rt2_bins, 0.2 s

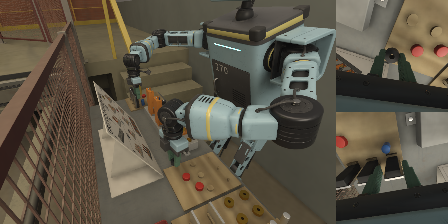R 483 -324 80, -1 0 -100, 0 100 0, 42. L 493 214 47, -1 1 -100, -17 99 1, 27. Base. Camera 683 643 546, -32 -79 -52, -92 40 -4

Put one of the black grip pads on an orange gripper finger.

0 128 128 123 128 128 128 159 106 113 141 128 128 128 255 128 128 128
